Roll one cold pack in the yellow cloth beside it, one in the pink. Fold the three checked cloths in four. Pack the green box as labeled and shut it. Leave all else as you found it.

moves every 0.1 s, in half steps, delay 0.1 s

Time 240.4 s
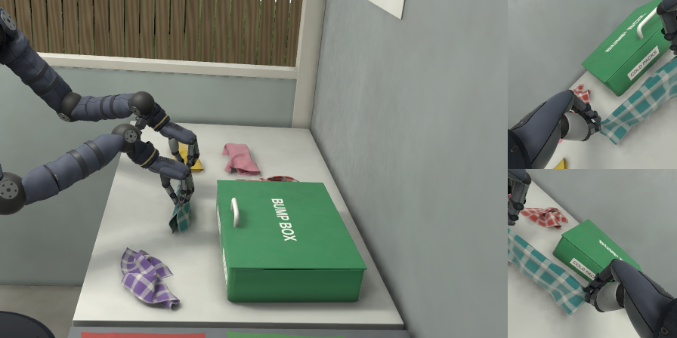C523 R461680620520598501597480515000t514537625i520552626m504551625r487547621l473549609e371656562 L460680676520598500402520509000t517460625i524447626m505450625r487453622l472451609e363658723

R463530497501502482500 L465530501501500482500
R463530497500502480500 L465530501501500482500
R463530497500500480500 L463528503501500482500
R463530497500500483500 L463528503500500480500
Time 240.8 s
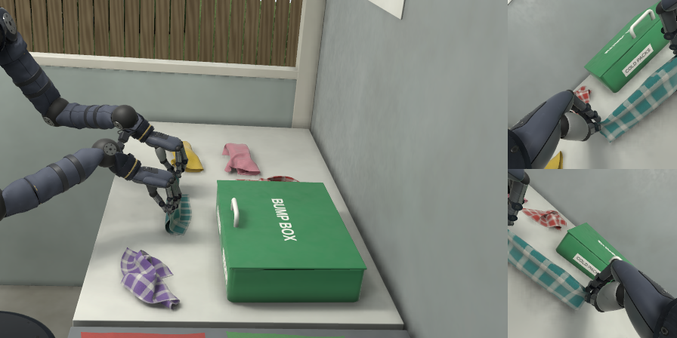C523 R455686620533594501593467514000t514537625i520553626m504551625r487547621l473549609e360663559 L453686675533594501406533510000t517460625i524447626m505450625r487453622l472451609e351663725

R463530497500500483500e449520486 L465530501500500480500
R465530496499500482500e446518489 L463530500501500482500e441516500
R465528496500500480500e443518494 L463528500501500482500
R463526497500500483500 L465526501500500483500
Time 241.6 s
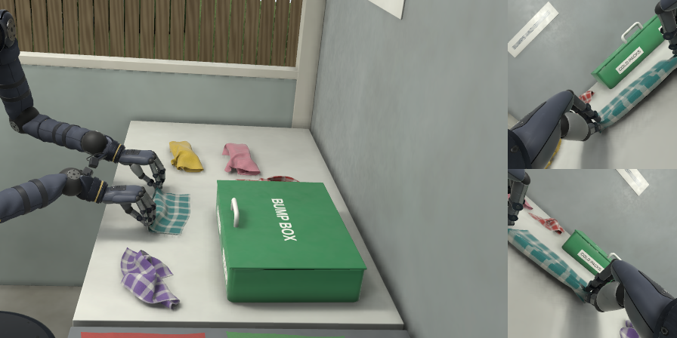C523 R441696620555583502582445515000t514538625i520553626m504552625r487547621l473549609e338670556 L439696675555583501417555510000t517460625i524447626m505450625r487453622l472451609e326670723

R475516497500502492500 L476516501501500490500
R480512497500502494500 L480512503501500493500
R487508499500500494500 L484508501501500496500
R493504499
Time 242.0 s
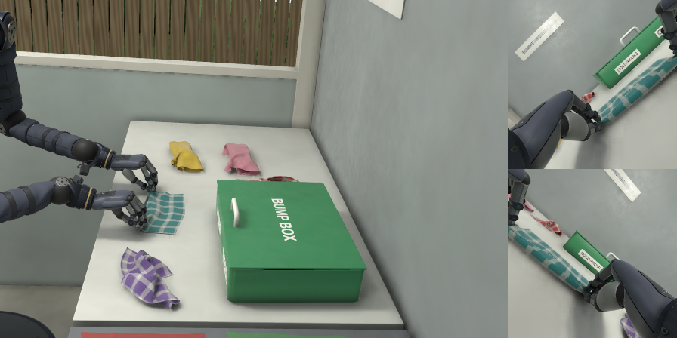C523 R436699620560580502579440514000t514538625i520553626m504552626r487547621l473549609e331672557 L435699675561579501421560510000t517460625i524447627m505450625r487453622l472451609e318672719

L497502503
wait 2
Rm501494497 Lt501476490
R497500497t503516493i500491496m501499498r500504501l499505501 L499500501t500484493i497509496m499500498r500496500l499496501
R497498497t502502498i501503499m500507499r500512501l498511501 L496498501t499500498i498497499m499491500r499486501l499490501
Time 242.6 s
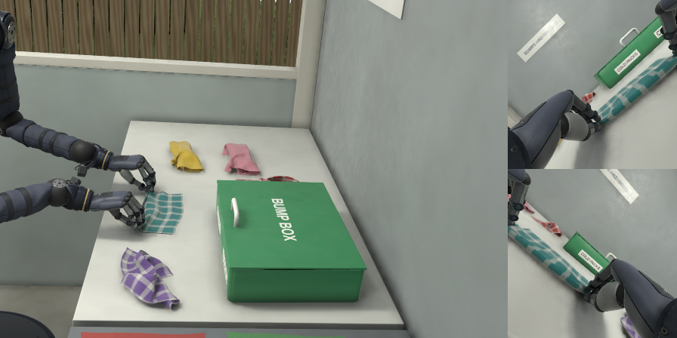C523 R435700620562579502578439514000t514538625i520553626m504552626r487547621l473549609e329672557 L434699675562579501421561510000t517460625i524447627m505450625r487453622l472451609e316672719

R496498499t501491500i501514501m500513500r500516501l499517501 L494498503t498511499i499489499m499486500r499484500l499483501
R496498499t501489500i501513499m500513500r500511500l500512500 L494498503t498513500i498488499m500486501r501489500l500487500
R494496500t500488501i500511499r500509499l501506499 L494498500t499513500r501492499
R494496500t500495500i500503499m500503500l501505499 L496498499t500505501i499496500m500497501l501496499
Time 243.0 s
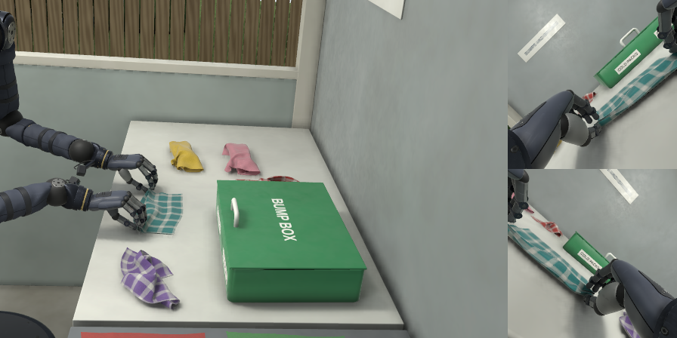C523 R434699619561579502578439514016t515532624i521563627m504563625r487561622l471564610e329672557 L433699675561579502421561510015t515467624i522438626m504437625r487438622l471436610e315672719

L497498497t500501500
Ri500499500m500499500 L499498499
Ll500499500
hold
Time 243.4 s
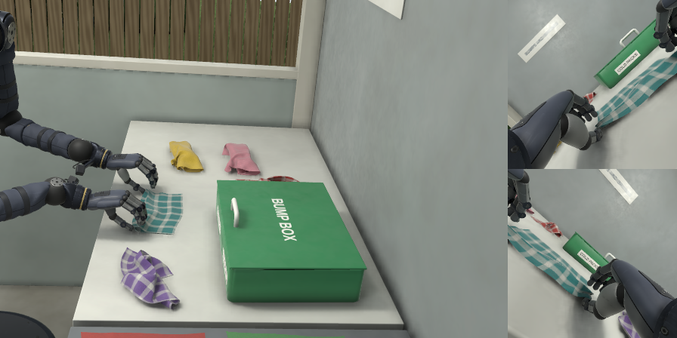C523 R434699619561579502578439514024t515527624i521566625m504566625r487566621l472569609e328672557 L432699675561579502421561510023t515472624i521434626m504434626r487434622l473432609e315672719

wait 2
R493498501t500496500i500505500m500505500r500505500l500504500 L493498501t500504500i500496500m500496499r500496500l500496500
R484496499t500487500i500513500m500513500r500513500l500513500 L484496501t500513500i500488500m500487499r500488500l500487500
R475494497t500486500i500514500m500514500r500513500l500514500e486498489 L476494501t500514500i500486500m500486500r500487500l500487500
R469492497t500488500r500510500e483498486 L470492501r500490500l500490500
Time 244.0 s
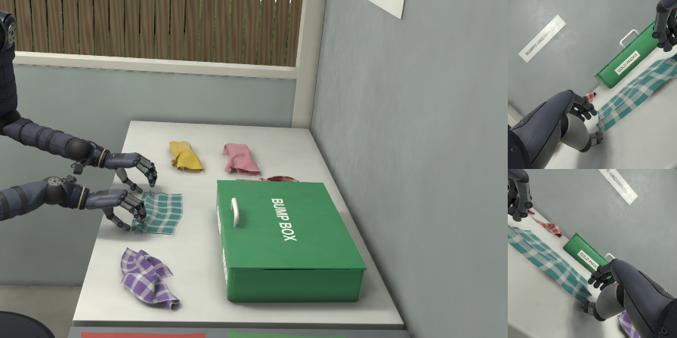C523 R432698619562579502578439514037t515522624i521574625m504574625r487574621l472577610e327672556 L430698675561579502421561510037t515478624i521427626m504427625r487427622l472424609e313671720

R472492497t500491500e483498489 L472492500t500508500r500495500
R480488497t500493500i500501500 L480488500t501507500
R492484494500500506500 L492484500500510506500t501503500
R499482490501500510500t500501500 L500480497501520513500t501500500
